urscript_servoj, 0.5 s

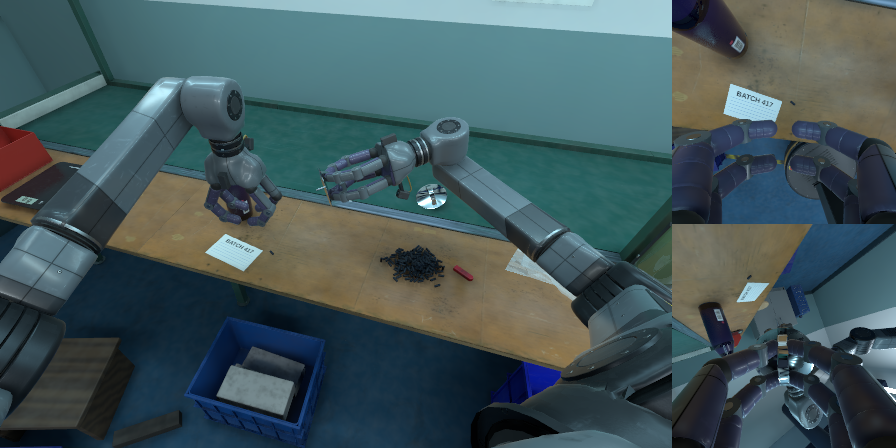R joints 14 56 -10 80 -48 81 21, 627 -299 213, 20 95 -25, -91 28 32, 4, tips 22 -13 175, 22 11 175, -22 11 174, -22 -10 174. L joints 72 -1 -56 52 -125 101 -85, 690 -120 141, 1 -3 -100, -62 -78 2, 15, tips 22 17 156, 22 -17 156, -22 -17 156, -22 17 156. Torso joints 566. Camera 123 -39 639, 64 -34 -69, -47 -88 0
servoj([0.2458, 0.9710, -0.1827, 1.3939, -0.8414, 1.4065, 0.3722]) # right
rq_move(248) # right
set_thumb([0.022, -0.013, 0.175]) # right
set_index([0.022, 0.011, 0.175]) # right
set_middle([-0.022, 0.011, 0.174]) # right
set_ring([-0.022, -0.010, 0.174]) # right
servoj([1.2505, -0.0143, -0.9789, 0.9018, -2.1867, 1.7663, -1.4922]) # left
rq_move(230) # left
set_thumb([0.022, 0.017, 0.156]) # left
set_index([0.022, -0.017, 0.156]) # left
set_middle([-0.022, -0.017, 0.156]) # left
set_ring([-0.022, 0.017, 0.156]) # left
set_torso([0.566])

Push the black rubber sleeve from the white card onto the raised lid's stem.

servoj([0.0543, 0.9277, -0.0929, 1.4447, -0.7433, 1.3007, 0.4423]) # right
rq_move(255) # right
set_thumb([0.022, -0.007, 0.173]) # right
set_index([0.022, 0.002, 0.171]) # right
set_middle([-0.022, 0.004, 0.171]) # right
set_ring([-0.022, -0.003, 0.171]) # right
servoj([1.2527, -0.0996, -0.9803, 0.7329, -2.2412, 1.7074, -1.1770]) # left
set_index([0.022, -0.016, 0.156]) # left
set_middle([-0.022, -0.018, 0.156]) # left
